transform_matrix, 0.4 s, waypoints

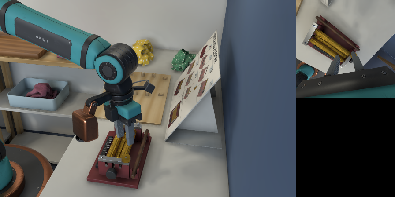R 696 -38 132, 8 2 -100, 87 -49 6, 36. Camera 984 -684 688, -28 81 -52, 94 34 2
matrix: 0.489 0.869 0.077 0.696 0.871 -0.492 0.017 -0.038 0.053 0.059 -0.997 0.132; gripper: 0.036

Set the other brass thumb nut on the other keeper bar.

matrix: 0.094 0.934 0.345 0.638 0.988 -0.130 0.085 0.077 0.124 0.333 -0.935 0.134
